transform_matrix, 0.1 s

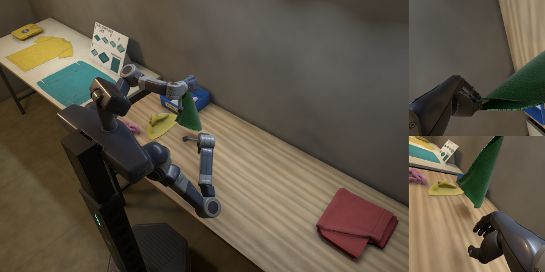R 428 -108 958, -5 24 -97, 78 61 12, 31, tips 15 23 124, 21 70 125, 4 70 125, -13 71 122, -27 73 109. L 557 76 1207, 42 79 -45, -86 50 8, 0, tips 14 -42 125, 20 -52 126, 4 -52 125, -12 -47 122, -28 -49 109. Base. Camera -456 -1073 2305, 50 52 -69, 68 -73 -6
right matrix: -0.621 0.782 -0.049 0.428 0.752 0.612 0.245 -0.108 0.221 0.116 -0.968 0.958; gripper: 0.031; thumb: 0.015 0.023 0.124; index: 0.021 0.070 0.125; middle: 0.004 0.070 0.125; ring: -0.013 0.071 0.122; little: -0.027 0.073 0.109
left matrix: -0.290 -0.861 0.417 0.557 -0.354 0.502 0.790 0.076 -0.889 0.081 -0.450 1.207; gripper: 0.000; thumb: 0.014 -0.042 0.125; index: 0.020 -0.052 0.126; middle: 0.004 -0.052 0.125; ring: -0.012 -0.047 0.122; little: -0.028 -0.049 0.109
base: 0.000 0.000 0.000

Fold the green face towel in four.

right matrix: -0.690 0.723 -0.033 0.424 0.714 0.687 0.134 -0.092 0.119 0.069 -0.990 0.955; little: -0.027 0.073 0.110
left matrix: -0.285 -0.870 0.402 0.563 -0.359 0.486 0.797 0.077 -0.889 0.083 -0.451 1.207; gripper: 0.001; thumb: 0.019 -0.074 0.109; index: 0.019 -0.033 0.117; middle: 0.005 -0.042 0.120; little: -0.027 -0.049 0.109
